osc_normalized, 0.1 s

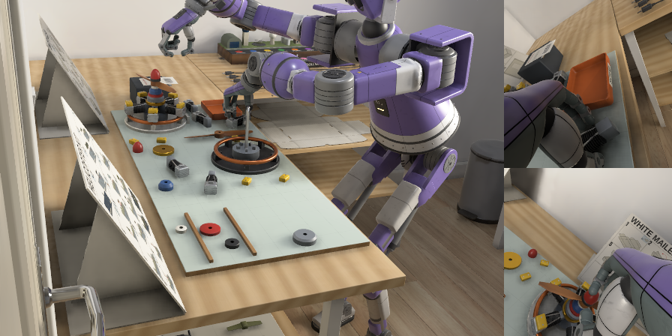R 520 -372 214, 0 1 -100, 98 -18 0, 12, tips 17 28 107, 18 66 108, 7 44 74, -10 40 66. L 370 -263 33, 0 0 -100, -10 100 0, 40, tips 15 -19 124, 24 -74 125, 7 -75 125, -10 -40 66. Base. Camera 1420 1081 675, -58 -70 -43, -79 62 6

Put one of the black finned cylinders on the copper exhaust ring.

[0.000, 0.000, 0.000, 0.000, 0.000, 0.000, 0.75, 0.000, 0.000, 0.000, 0.000, 0.000, 0.000, 0.000, 0.000, 0.000, 0.000, 0.000, 0.000, 0.000, 0.000, -0.003, 0.000, 0.000, 0.000, 0.36, 0.000, -0.006, 0.000, 0.000, 0.009, 0.000, 0.000, 0.009, 0.000, 0.000, 0.000, 0.000, 0.000, 0.000, 0.000]
